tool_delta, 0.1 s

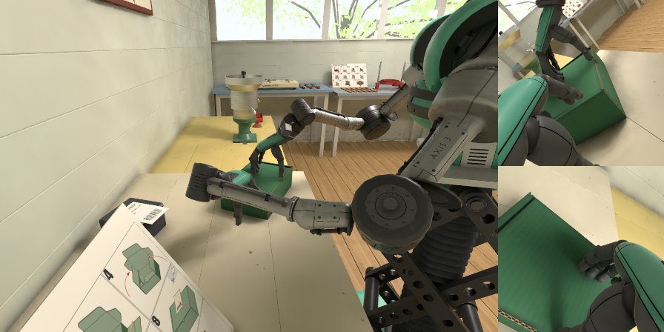R 55 377 830, 3 100 -1, -92 3 39, 75, tips 15 2 125, 21 93 125, 4 91 126, -12 92 122, -27 91 108. L -14 383 642, 16 92 35, -35 39 -85, 96, tips 16 10 124, 23 -102 126, 7 -103 126, -10 -40 66, -22 -39 60. Base. Camera 470, -1 40 92, 100 1 0

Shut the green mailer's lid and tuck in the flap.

R500500502502500500501t500500500i500498500m500501500r500500500l500500500 L500500499501500500500t500500500i500499500m500500500r500500500l500500500 B500500500
